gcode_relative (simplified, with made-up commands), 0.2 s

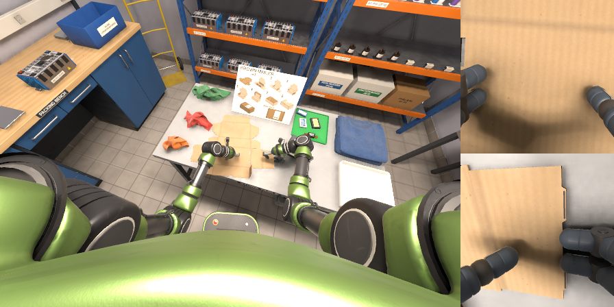R 503 -219 10, 1 23 -97, -3 -97 -23, 32, tips 0 -24 129, 12 26 131, -12 26 131. L 515 46 22, 38 2 -92, -5 -100 -4, 89, tips 0 54 145, 12 -52 147, -12 -54 147. Base. Camera 91 2 872, 45 3 -89, 6 -100 0

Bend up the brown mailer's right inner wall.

T1 G91 G1 X0.3 Y7.5 Z17.8 A1.6 B0.1 C0.0 S30.1
T2 G91 G1 X0.0 Y-0.3 Z0.0 A0.0 B0.0 C0.0 S91.1
